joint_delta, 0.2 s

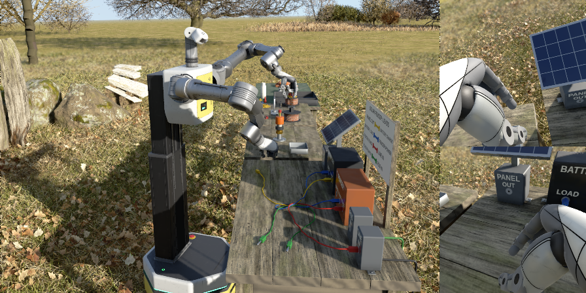R joints 85 43 -106 123 -164 37 -46, 457 27 115, -21 53 -82, 95 31 -4, 17, tips 15 27 134, 17 74 136, 7 47 80, -11 44 71. L joints 79 101 -65 130 -106 72 -89, 498 338 373, 13 -21 -97, -85 -53 0, 17, tips 15 -27 134, 16 -74 135, 7 -47 80, -11 -44 71. Torso joints 787. Base. Camera 970 -2015 812, -34 89 -29, 94 35 -2

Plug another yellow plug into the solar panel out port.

R497520489483495398427501t500500500i500500500m500500500r500500500 L500501500500500500499499t500500500i500500499m500500500r500500500 B500500500
